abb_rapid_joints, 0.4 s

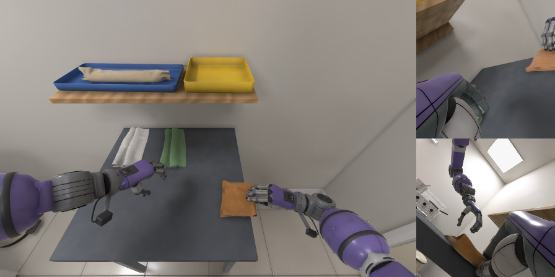R joints 35 35 -24 62 141 -79 -127, 416 -149 14, 26 81 -53, 0 55 83, 0, tips 14 38 126, 17 52 126, 4 50 126, -13 47 122. L joints 83 73 -94 124 23 -21 47, 433 172 88, 19 -17 -97, -74 62 -26, 51, tips 15 -14 124, 21 -79 125, 4 -79 125, -12 -80 122. Torso joints 435. Base. Head 0 45. Camera 166 0 560, 71 0 -70, 0 -100 0
T_ROB_R: MoveAbsJ [34.9,34.5,-24.4,62.5,140.9,-79.1,-126.5], vmax, fine, tool0;
T_ROB_R: g_MoveTo 0.0;
T_ROB_R: Set_thumb [13.9,38.1,125.8];
T_ROB_R: Set_index [17.0,51.8,125.8];
T_ROB_R: Set_middle [4.2,50.2,125.9];
T_ROB_R: Set_ring [-12.9,47.3,121.9];
T_ROB_L: MoveAbsJ [83.2,73.3,-93.7,123.6,23.1,-20.7,46.8], vmax, fine, tool0;
T_ROB_L: g_MoveTo 50.6;
T_ROB_L: Set_thumb [14.9,-13.6,124.0];
T_ROB_L: Set_index [20.8,-79.0,125.1];
T_ROB_L: Set_middle [4.2,-79.5,125.3];
T_ROB_L: Set_ring [-12.4,-79.8,122.0];
Set_torso [434.5];
Set_base [0.0,0.0,0.0];
Set_head [0.0,44.7];

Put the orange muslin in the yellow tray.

T_ROB_R: MoveAbsJ [32.9,35.4,-22.7,68.8,142.2,-76.9,-123.1], vmax, fine, tool0;
T_ROB_R: Set_thumb [18.0,67.3,114.3];
T_ROB_R: Set_index [19.7,34.0,119.0];
T_ROB_R: Set_middle [4.7,42.4,122.0];
T_ROB_R: Set_ring [-12.9,47.9,121.1];
T_ROB_L: g_MoveTo 50.7;
T_ROB_L: Set_thumb [15.0,-13.8,124.0];
T_ROB_L: Set_index [20.9,-79.1,125.1];
T_ROB_L: Set_middle [4.1,-79.0,125.3];
T_ROB_L: Set_ring [-12.5,-79.6,121.9];
Set_base [-0.1,0.1,0.0];
